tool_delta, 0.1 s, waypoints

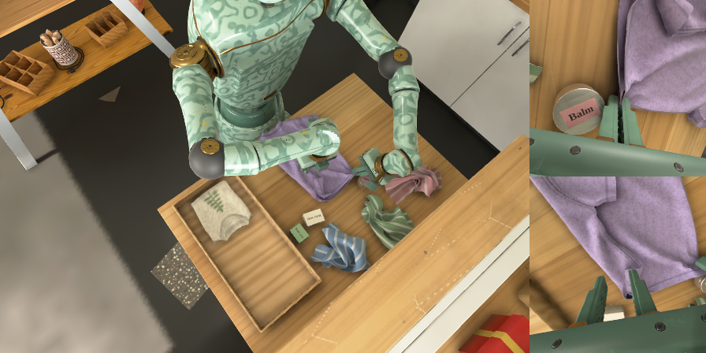R 142 908 363, 0 100 1, 92 0 39, 30. L 305 992 381, -39 90 19, -57 -40 72, 3. Base. Camera 1011, -1 94 34, 100 1 0

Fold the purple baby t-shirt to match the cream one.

R499500503490497507500 L500500501500500500501 B500500500
